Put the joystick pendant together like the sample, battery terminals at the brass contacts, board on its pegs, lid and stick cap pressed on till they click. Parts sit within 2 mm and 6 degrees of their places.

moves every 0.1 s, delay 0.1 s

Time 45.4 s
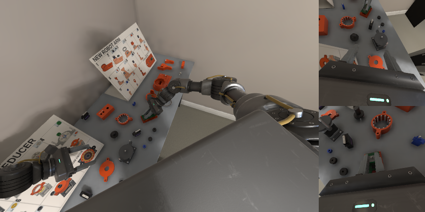C555 R474672347432565467456500590017e573601344 L423642281560564548562500422074e359599191

hold
hold
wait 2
R500490500
R501480500500500500504
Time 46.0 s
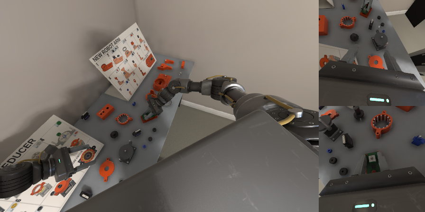C555 R474672347432565467456500590032e573601344 L423642281560564548562500422074e359599191

R505473505501500499500
R510470510501500498534
R518472517501500497500
R524475523502500495533
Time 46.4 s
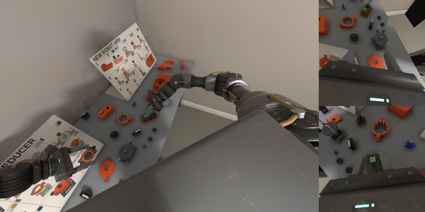C555 R477661349433567468456500590049e577595347 L423642281560564548562500422074e359599191

R528481527503500494500
R527489526502501495500
R521497520502501496500
R515502514501500497500
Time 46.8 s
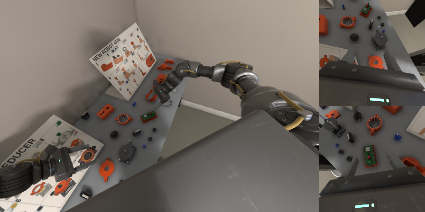C555 R488653359438573471457500590082e583586349 L423642281560564548562500422074e358599191

R507503507
R502502503
R500500500
hold
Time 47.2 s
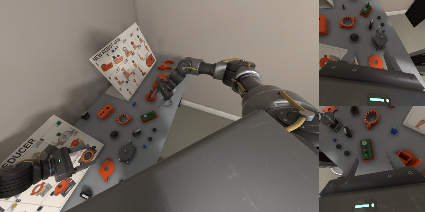C555 R492654363440574471457500590082e583584350 L423642281560564548562500422074e359599191

B500500501
B500500507
B500500519
B500500532
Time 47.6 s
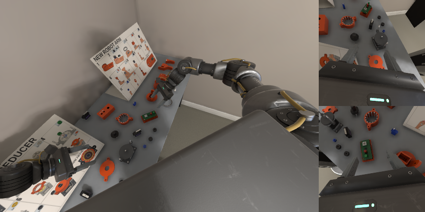C555 R492654363440574471457500590082e584584349 L423642281560564548562500422074e358599192

R498500499 B500500545
L499500499 B500500555
R498500499 L499500499 B500500564
B500500570
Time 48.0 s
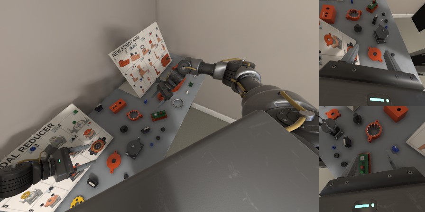C555 R491654363440574471457500590082e586584348 L423642281560564548562500422074e358599195

L500500499 B500500574
B500500575
B500500574
B500500570
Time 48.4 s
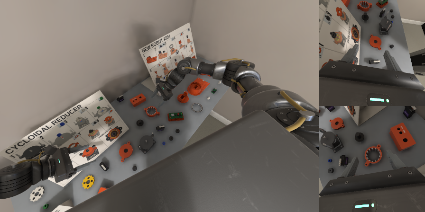C555 R491654363440574471457500590082e586585348 L423642281560564548562500422074e358599195

B500500563
B500500555
B500500545
B500500533
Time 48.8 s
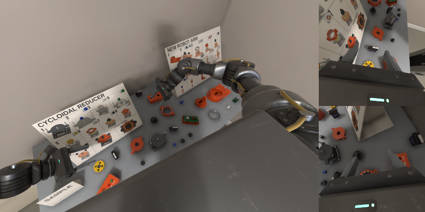C555 R491654363440574471457500590082e585585349 L423642281560564548562500422074e358599193

R501500501 L501500501 B500500519
R502500501
hold
R502500500
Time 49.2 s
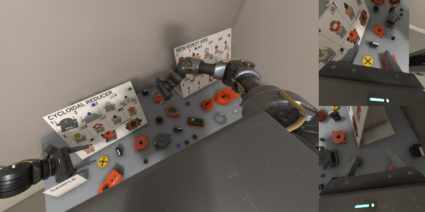C555 R492654363440574471457500590082e583584350 L423642281560564548562500422074e359599191

hold
hold
R504497511502500496500
R508495523503501493500
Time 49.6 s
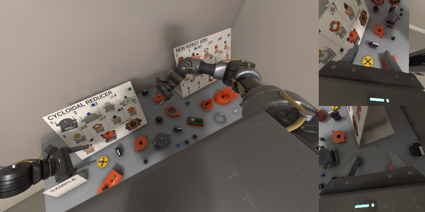C555 R492654364440575471457500590082e583584350 L423642281560564548562500422074e359599191

R511498530504501491500
R512503532505501489500
R512507533505501489500
R512510532505501490500
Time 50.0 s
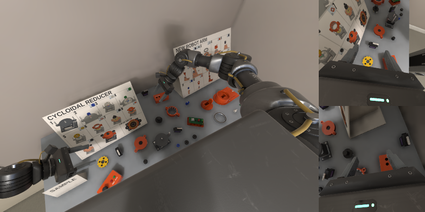C555 R497654377451584477459500591082e577579354 L423642281560564548562500422074e358599191

R510512528505501491500
R509512523504501492500
R506509517503501494500
R504507511502500496500
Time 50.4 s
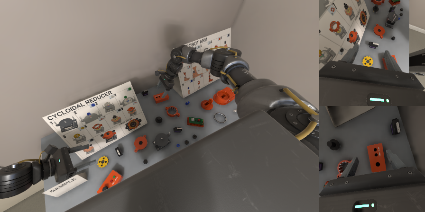C555 R501659388461591483460500592082e567575356 L423642281560564548562500422074e359599191

R502504506501500497500
R502502503
hold
R500501501
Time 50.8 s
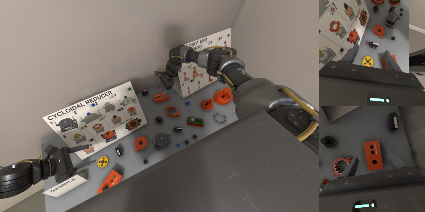C555 R502661391464592484460500592082e563575357 L423642281560564548562500422074e359599191

hold
R500500500
hold
hold
R502509500
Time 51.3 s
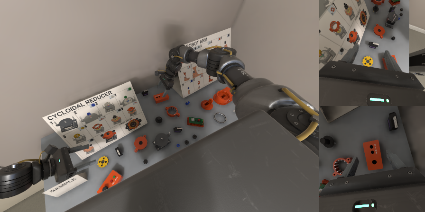C555 R502661391464592484460500592082e563575357 L423642281560564548562500422074e359599191

R504519501501501500500
R504525501501502500500
R503524502
R500519501
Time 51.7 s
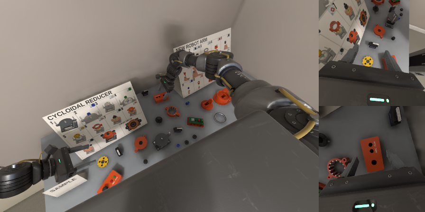C555 R503669391464592485461500592082e562579356 L423642281560564548562500422074e359599191

R498515499
R496513498
R496511498
R497507499
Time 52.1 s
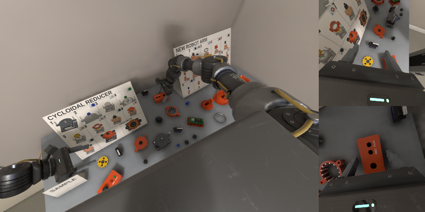C555 R502675391464592485461500592082e558583355 L423642281560564548562500422074e359599191

hold
hold
R501499500500501500460
R501499500500501500460
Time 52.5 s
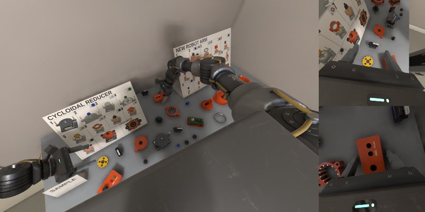C555 R502677391464592486462499592082e556584354 L423642281560564548562500422074e359599191

R500500500500500500460
R500500500500500500460
R500500499500500500490
R500500499500500500490
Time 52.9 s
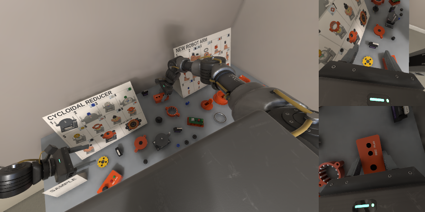C555 R502676391464592486462499593058e557584354 L423642281560564548562500422074e359599191

R500500500500500500490
hold
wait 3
R502493500500507500500
R504486500500514500500
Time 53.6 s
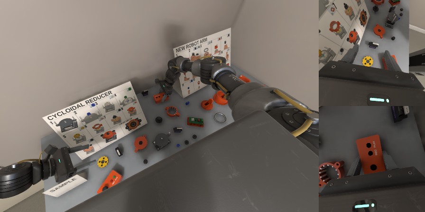C555 R502676391464592486462499593058e557584354 L423642281560564548562500422074e359599191

R505483500500517501500
R505484499500518501500
R506487499500518501500
R506488499500518500500
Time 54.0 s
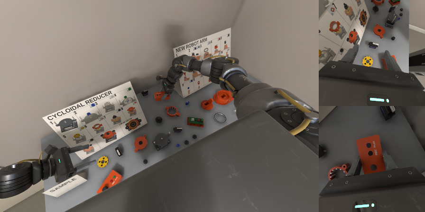C555 R503670391461592495485499599058e570583353 L423642281560564548562500422074e358599191

R506490499499518500500
R507492498500518501500
R508493497500518501500
R508495497500519500500
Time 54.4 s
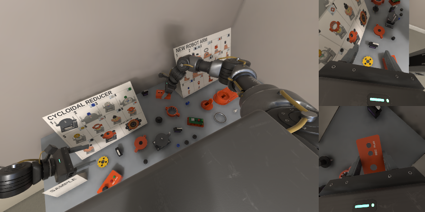C555 R506666390461592505512499599058e580584351 L423642281560564548562500422074e359599191

R508496497500518500500
R508497496500518500500
R509497496500518500500
R509497495500518500500
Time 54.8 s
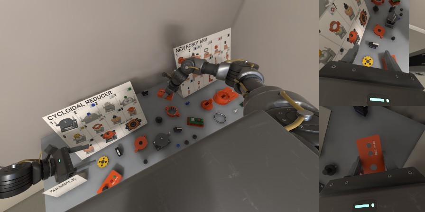C555 R510664389464592516539499592058e587585348 L423642281560564548562500422074e359599191

R510498495500518500500
R509498495500518500500
R509498495500518500500
R510498495500518500500
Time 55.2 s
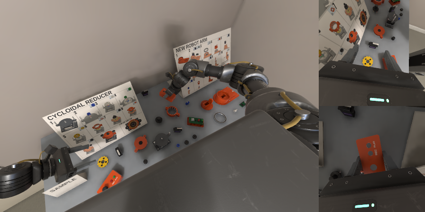C555 R514663387469592525563500578058e591586346 L423642281560564548562500422074e358599191

R510498494500518500500
R510499493500518500500
R510499494500518500500
R510498494500518500500
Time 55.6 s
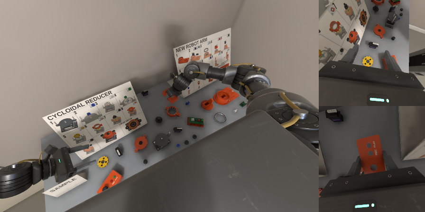C555 R518662384477592533582500558058e593587345 L423642281560564548562500422074e358599191

R510498494500518500500
R510499493500518500500
R510499493500518500500
R510498493500518500500e492498504
